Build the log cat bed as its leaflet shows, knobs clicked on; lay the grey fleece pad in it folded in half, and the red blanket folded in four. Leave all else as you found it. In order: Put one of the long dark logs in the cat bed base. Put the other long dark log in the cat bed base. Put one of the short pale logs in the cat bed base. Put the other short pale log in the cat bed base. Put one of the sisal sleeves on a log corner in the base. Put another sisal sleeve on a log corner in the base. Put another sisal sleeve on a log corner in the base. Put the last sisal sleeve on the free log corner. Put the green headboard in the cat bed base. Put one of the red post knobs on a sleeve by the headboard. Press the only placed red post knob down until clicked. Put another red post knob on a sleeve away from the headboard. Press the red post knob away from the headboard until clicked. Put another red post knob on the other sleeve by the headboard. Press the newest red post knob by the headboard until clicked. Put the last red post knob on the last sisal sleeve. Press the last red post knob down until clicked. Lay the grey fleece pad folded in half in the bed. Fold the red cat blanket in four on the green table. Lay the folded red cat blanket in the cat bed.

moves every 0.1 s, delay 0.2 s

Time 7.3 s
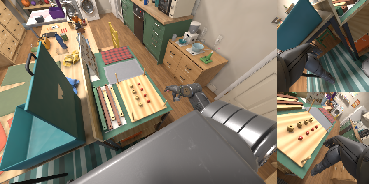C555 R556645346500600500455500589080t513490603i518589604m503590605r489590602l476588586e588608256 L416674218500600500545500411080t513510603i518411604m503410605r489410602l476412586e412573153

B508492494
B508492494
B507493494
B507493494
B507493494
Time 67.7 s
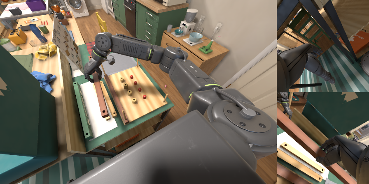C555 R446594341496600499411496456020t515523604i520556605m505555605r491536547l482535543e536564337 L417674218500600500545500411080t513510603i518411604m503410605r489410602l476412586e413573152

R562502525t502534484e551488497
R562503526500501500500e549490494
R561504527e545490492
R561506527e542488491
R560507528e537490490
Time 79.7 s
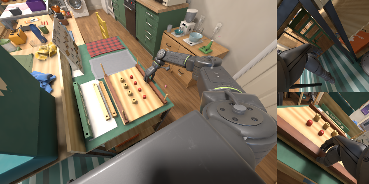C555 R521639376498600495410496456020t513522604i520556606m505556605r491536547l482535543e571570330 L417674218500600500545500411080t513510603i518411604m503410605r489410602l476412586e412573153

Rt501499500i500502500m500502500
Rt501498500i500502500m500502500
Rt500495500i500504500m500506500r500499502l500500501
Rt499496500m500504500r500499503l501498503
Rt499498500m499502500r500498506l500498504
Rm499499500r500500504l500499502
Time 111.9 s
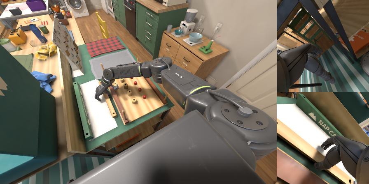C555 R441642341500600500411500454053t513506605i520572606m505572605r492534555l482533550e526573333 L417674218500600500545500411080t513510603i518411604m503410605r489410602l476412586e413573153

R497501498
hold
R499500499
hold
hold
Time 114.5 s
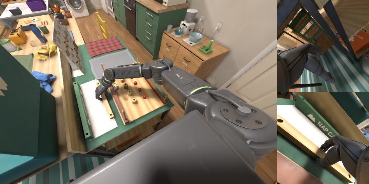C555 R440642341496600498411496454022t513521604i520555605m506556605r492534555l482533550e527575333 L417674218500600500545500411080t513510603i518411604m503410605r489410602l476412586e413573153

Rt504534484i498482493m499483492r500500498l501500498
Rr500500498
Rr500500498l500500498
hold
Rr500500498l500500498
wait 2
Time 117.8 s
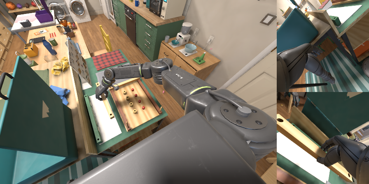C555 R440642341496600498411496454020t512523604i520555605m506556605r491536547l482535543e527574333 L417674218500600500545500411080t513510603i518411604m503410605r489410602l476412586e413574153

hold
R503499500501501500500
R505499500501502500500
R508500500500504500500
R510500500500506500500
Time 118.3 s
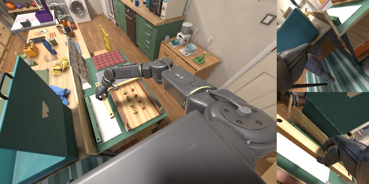C555 R440641340496600499411496454020t512523604i520555605m506556605r491536547l482535543e527574333 L417674218500600500545500411080t513510603i518411604m503410605r489410602l476412586e413573153

R513500499500508500500
R516500499500510500500
R519500499500512500500
R522500499500514501500
R525500499500516501500
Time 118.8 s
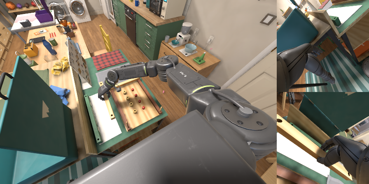C555 R445641340496600499407496464020t512523604i520555605m506556605r491536547l482535543e533572334 L417674218500600500545500411080t513510603i518411604m503410605r489410602l476412586e413573152

R528500499500518500500
R530500499499519500500
R531500498499520500500e527477505
R531500497499521500500
R531500497499521500500t506534484m498482492
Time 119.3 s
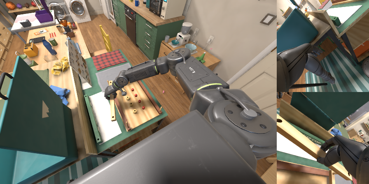C555 R455641340496600501401496488020t512523604i520555605m506556605r491536547l482535543e544566337 L417674218500600500545500411080t513510603i518411604m503410605r489410602l476412586e413573153

R531500497499521500500
R531499499500521500500
R531499499500521500500
R531500500501522500500
R531500499501521500500
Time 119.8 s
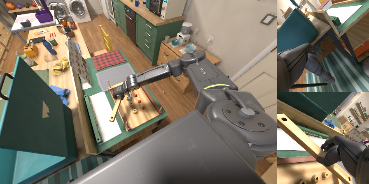C555 R468641339496600501402496519020t514523604i519555605m503555605r491536547l482535543e559567335 L417674218500600500545500411080t513510603i518411604m503410605r489410602l476412586e413574153

R531501499500521500500
R531500498500521500500t502534483m501484492
R531501498500521500500
R529501496500521500500
R528501495500520501500
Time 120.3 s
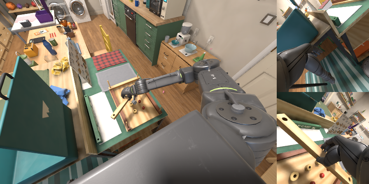C555 R481641339497600502413496548020t514523604i519555605m504555605r491536547l482535543e573573329 L417674218500600500545500411080t513510603i518411604m503410605r489410602l476412586e413574153

R525500494501519501500
R523501492501517500500
R522501490500515500500
R523502488500513500500e513497493
R524502484500511500500
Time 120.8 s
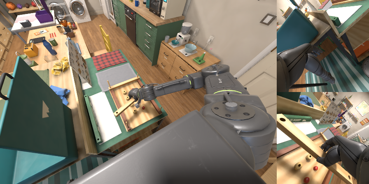C555 R492641337497600504430495571020t513523604i519555605m505555605r491536547l482535543e581575323 L417674218500600500545500411080t513510603i518411604m503410605r489410602l476412586e412574153

R526502480500510499500
R526503475500509499500
R525503473500509500500
R523503472500509500500
R522503473500509500500
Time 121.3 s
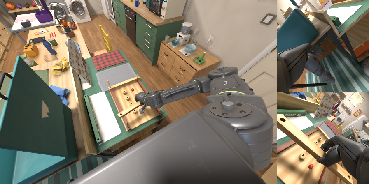C555 R503641329498600504442495581020t513523604i519555605m505555605r491536547l482535543e588575319 L417674218500600500545500411080t513510603i518411604m503410605r489410602l476412586e412573153

R519503476500508500500
R516503480500507500500
R511504486
R506506491
R503506496
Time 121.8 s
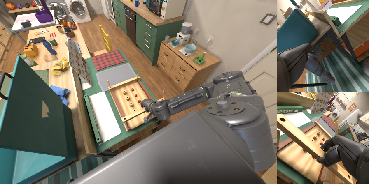C555 R511642319498600505452495588020t513523604i519555605m505555605r491536547l482535543e592576314 L417674218500600500545500411080t513510603i518411604m503410605r489410602l476412586e412573153

hold
Rt502534484i498482494
hold
hold
hold
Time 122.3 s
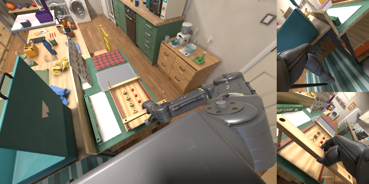C555 R512644317498600504453495588020t512523604i519555605m505555605r491536547l482535543e593577313 L417674218500600500545500411080t513510603i518411604m503410605r489410602l476412586e412573153

R500501500500501500500
R499501500
hold
hold
hold
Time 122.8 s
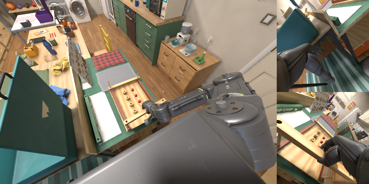C555 R512644317498600504454495589019t511523604i520555605m505556605r491536547l482535543e593577313 L417674218500600500545500411080t513510603i518411604m503410605r489410602l476412586e412573153

R501501499500501500500
R501502499500502500500
R501503498499503501500
R501503499499504501500
R501503499t506534484m500482491
R501503499500503500500
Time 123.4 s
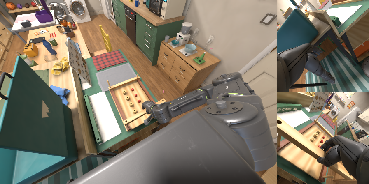C555 R512644317498600504456495590019t511523604i520555605m505556605r491536547l482535543e592578313 L417674218500600500545500411080t513510603i518411604m503410605r489410602l476412586e412573153

R500502499500502500500
hold
hold
hold
hold
hold
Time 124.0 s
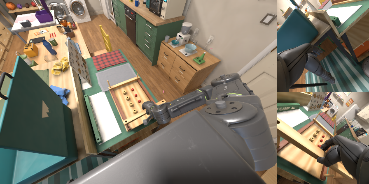C555 R512645317497600504459496591019t512523604i520555605m508556605r491536547l482535543e592579313 L417674218500600500545500411080t513510603i518411604m503410605r489410602l476412586e412573153

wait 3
Rt506534484
hold
R501501500500501500500
hold
hold
R501501500500501500500
hold
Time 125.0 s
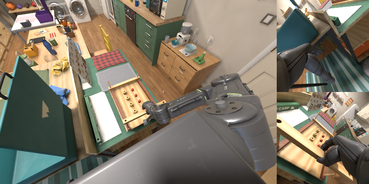C555 R512645317497600504460496592020t513523604i520555605m508555605r491536547l482535543e592579313 L417674218500600500545500411080t513510603i518411604m503410605r489410602l476412586e412573153

R501501500500502500500
Rt506534483m497482491
hold
R501502500500501500500
hold
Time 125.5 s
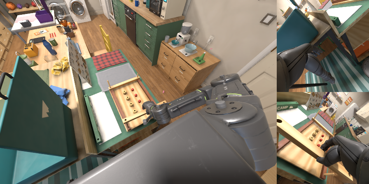C555 R512645317497600504462496592020t514523604i520555605m507555605r491536547l482535543e592579313 L417674218500600500545500411080t513510603i518411604m503410605r489410602l476412586e412573153

hold
hold
hold
R500500500501499500500
R500500500501498500500
R500500500500497500500
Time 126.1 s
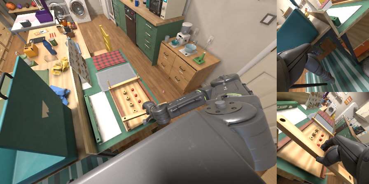C555 R512645317498600504462496593020t515523604i520555605m507555605r491536547l482535543e592579313 L417674218500600500545500411080t513510603i518411604m503410605r489410602l476412586e412573153

R501500500500496500500
R501500500500496500500
R501500500500496500500
R501501500500496500500t503534484m497483492e502492503
R500501500500496500500
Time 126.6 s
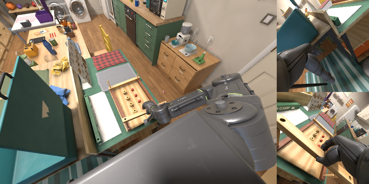C555 R512645317497600504458495591020t515523604i520555605m507555605r491536547l482535543e592578313 L417674218500600500545500411080t513510603i518411604m503410605r489410602l476412586e412573153

R500501500500496500500
R500500500500497500500t502534484i498482493m501485493
R501500500500498500500
hold
hold
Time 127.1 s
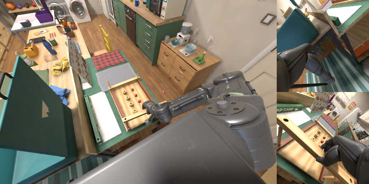C555 R512644317497600504453495588019t515523604i519556605m505554605r491536547l482535543e593576313 L417674218500600500545500411080t513510603i518411604m503410605r489410602l476412586e412573153

R500501500
hold
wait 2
R500501500500499500500
R500502500
R500502500500499500500
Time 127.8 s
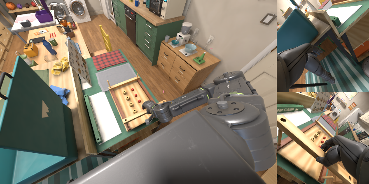C555 R512644317497600504453495588019t515523604i520555605m506555605r491536547l482535543e593576313 L417674218500600500545500411080t513510603i518411604m503410605r489410602l476412586e412573153

R500502500500499500500t501534484m498484492
R500502499
R501503499500499500500
R501504499
R501504500
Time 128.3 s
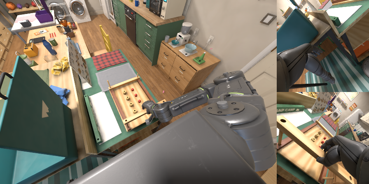C555 R512645317497600504451495587019t513523604i520555605m503555605r491536547l482535543e593576313 L417674218500600500545500411080t513510603i518411604m503410605r489410602l476412586e412573153

R500504500
R500504500
R500505499
R500505499
R500505499
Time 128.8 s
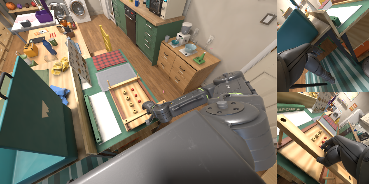C555 R512646317497600504451495587019t513523604i520555605m503555605r491536547l482535543e593576313 L417674218500600500545500411080t513510603i518411604m503410605r489410602l476412586e412573153

R500505500
R500505500
R501505500
R501503500
hold
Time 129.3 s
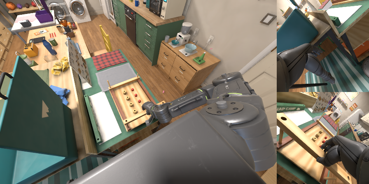C555 R512648317497600504451495587019t513523604i520555605m503555605r491536547l482535543e593577313 L417674218500600500545500411080t513510603i518411604m503410605r489410602l476412586e412573153

Rt501534484m501484493
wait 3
R500501499500500499500
R500501499501500498500
R500501499501500497500
R500501499
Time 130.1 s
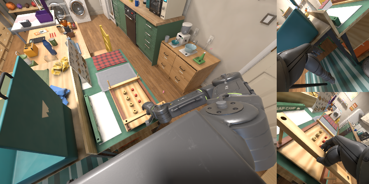C555 R512648317498600504451496587020t513523604i520556605m504555605r491536547l482535543e593577313 L417674218500600500545500411080t513510603i518411604m503410605r489410602l476412586e412573153

R500502499501500498500
hold
R500503499
R500503499
R500504499
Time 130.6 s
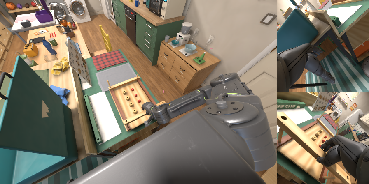C555 R512649317501600505451496587020t513523604i520556605m504555605r491536547l482535543e591579313 L417674218500600500545500411080t513510603i518411604m503410605r489410602l476412586e412573153

R500504499
R500504499
hold
R501503500
R501503500
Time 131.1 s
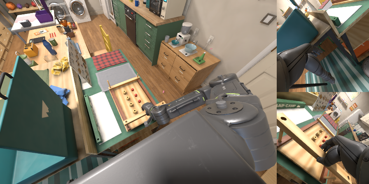C555 R512650317501600505451496587020t513523604i520556605m504555605r491536547l482535543e591579313 L417674218500600500545500411080t513510603i518411604m503410605r489410602l476412586e412573153

hold
hold
hold
hold
R500502499
R500503499
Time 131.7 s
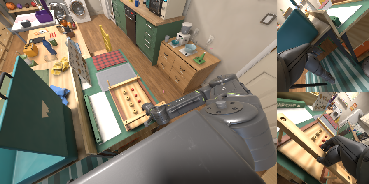C555 R512651317501600505451496587020t513523604i520556605m504555605r491536547l482535543e591580313 L417674218500600500545500411080t513510603i518411604m503410605r489410602l476412586e412573153

R500504499500500500500
R501503499
R501503499500501501500
R501504499
R500505499t500533485m500483492
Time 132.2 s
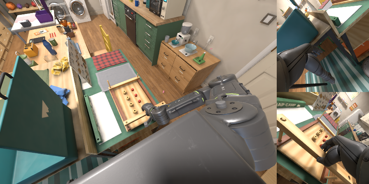C555 R512651317501600505451496587020t513523604i520556605m504555605r491536547l482535543e590580313 L417674218500600500545500411080t513510603i518411604m503410605r489410602l476412586e412573153

R500505499
R500505500
R500505500
R500505500
R501504499
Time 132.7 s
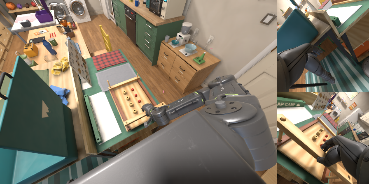C555 R512653317500600505452496588020t512523604i520555605m505555605r491536547l482535543e590581313 L417674218500600500545500411080t513510603i518411604m503410605r489410602l476412586e412573153

R501504499
R501505499
R500505499
R500505499
R501505500
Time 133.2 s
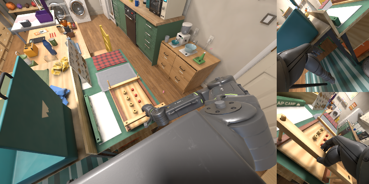C555 R512655317500600505452496588020t512523604i520555605m505555605r491536547l482535543e590582313 L417674218500600500545500411080t513510603i518411604m503410605r489410602l476412586e412573153

R501505500
R501505499
R500505499
hold
hold
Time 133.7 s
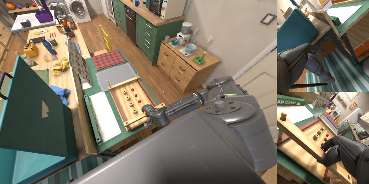C555 R512656317500600505452496588020t512523604i520555605m505555605r491536547l482535543e589583312 L417674218500600500545500411080t513510603i518411604m503410605r489410602l476412586e412573153

hold
hold
R501502499
R501503499
R501504499
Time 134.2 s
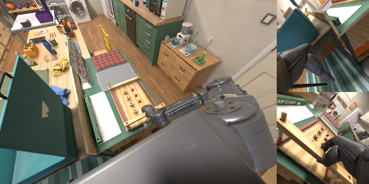C555 R512657317500600505452496588020t512523604i520555605m505555605r491536547l482535543e589583312 L417674218500600500545500411080t513510603i518411604m503410605r489410602l476412586e412573153

R500504500
R500504500
R500504500
R500504499
R500505499
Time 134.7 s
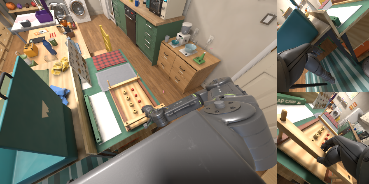C555 R512658317500600505452496588020t512523604i520555605m505555605r491536547l482535543e589583312 L417674218500600500545500411080t513510603i518411604m503410605r489410602l476412586e412573153

R500505499
R501505500
R501505500
R501505500
R500505499
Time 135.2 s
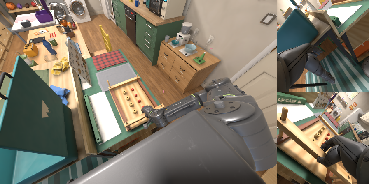C555 R512660317500600505452496588020t512523604i520555605m505555605r491536547l482535543e588584312 L417674218500600500545500411080t513510603i518411604m503410605r489410602l476412586e412573153

R500506499
R500507499
R501507499
R501507499t502533485i498482493
R501506499
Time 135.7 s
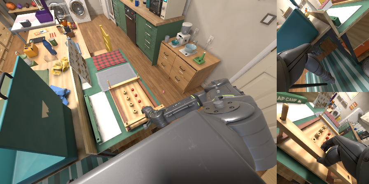C555 R512662317500600505452496588020t512523604i520555605m505555605r491536547l482535543e588585312 L417674218500600500545500411080t513510603i518411604m503410605r489410602l476412586e412573153

R500506500
R500506500
R500507500e497499503
R501507499
R501507499
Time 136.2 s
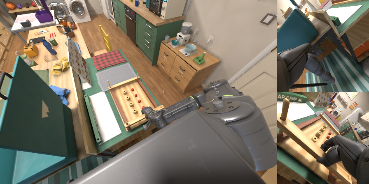C555 R512665317500600505452496588020t513523604i520555605m506555605r491536547l482535543e587586311 L417674218500600500545500411080t513510603i518411604m503410605r489410602l476412586e412573153

R501507499
R500507499
R500507499
R500506500
R500506500
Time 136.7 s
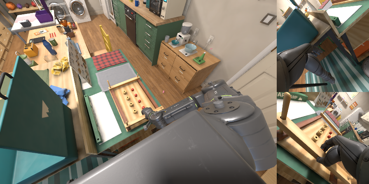C555 R512667317500600505452496588020t513523604i520555605m506555605r491536547l482535543e586587312 L417674218500600500545500411080t513510603i518411604m503410605r489410602l476412586e412573153

R500506500
R500507499
R501507499
R501507499
R501507499
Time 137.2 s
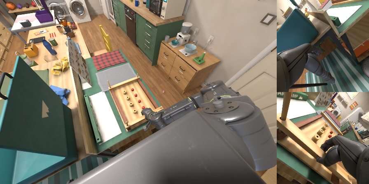C555 R512670317500600505452496588020t513523604i520555605m506555605r491536547l482535543e585588312 L417674218500600500545500411080t513510603i518411604m503410605r489410602l476412586e412573153

R500507500
R500507499
R500506499
R501506499
R500506500
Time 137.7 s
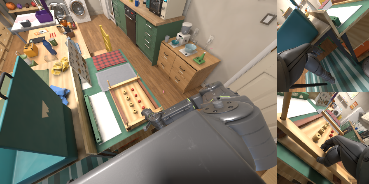C555 R512672317500600505452496588020t513523604i520555605m506555605r491536547l482535543e585590311 L417674218500600500545500411080t513510603i518411604m503410605r489410602l476412586e412573153

R500507500
R500506500
R501506500
R501505499
R500505499
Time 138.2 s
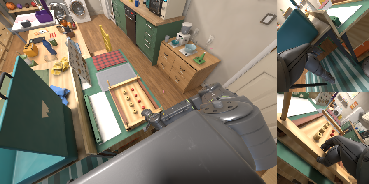C555 R512675317500600505452496588020t513523604i520555605m506555605r491536547l482535543e584591311 L417674218500600500545500411080t513510603i518411604m503410605r489410602l476412586e412573153

R500505499
R500506500
R500505500
R500504500
hold
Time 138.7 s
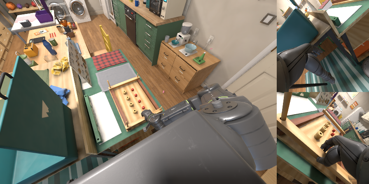C555 R512676317500600505452495588020t513523604i520555605m506555605r491536547l482535543e583592310 L417674218500600500545500411080t513510603i518411604m503410605r489410602l476412586e412573153

hold
R500501500
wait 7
Rt501532486m499484493
R500501500500500500500t500516495i499491497m499492497
Rt500499500i500501500m500499500
Rm500501500
Rt500499500i500502500m500502500
Rt500499500i500502500m500502500
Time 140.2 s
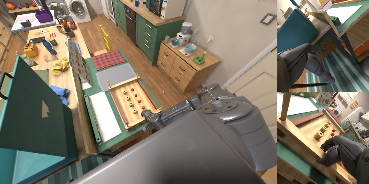C555 R512676317500600505453496588023t513520604i520556605m505556606r491536547l482535543e583592310 L417674218500600500545500411080t513510603i518411604m503410605r489410602l476412586e412573153

Rt500498500i500503500m500503500
Rt500492500i500508500m500508500r500500502l500498502
Rt500492500i500508500m500509500r500499503l500498505
Rr500498506l500499503
Rt500498500l501500502
Rr500501503l501500501
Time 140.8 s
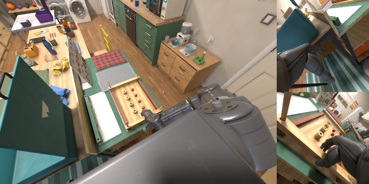C555 R512676317500600505452496588037t513514604i520564605m505564606r491536549l482533545e583592310 L417674218500600500545500411080t513510603i518411604m503410605r489410602l476412586e412573153

Rr500500502
Rl500500501
Rl500500501
Rr500500501l500500501
Rr500500501l500500501
R501500499l500500501
R501497499l500500502
R501490499
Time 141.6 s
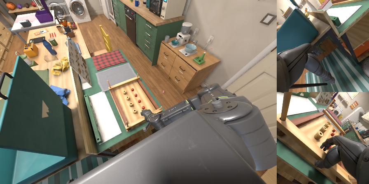C555 R512676317500600505452496588042t513512604i520566605m505567606r492534555l482533548e583592310 L417674218500600500545500411080t513510603i518411604m503410605r489410602l476412586e412573153

R501482500
R499478501500499500500
R497477503
R494481504500496500500
R494488505500493500500
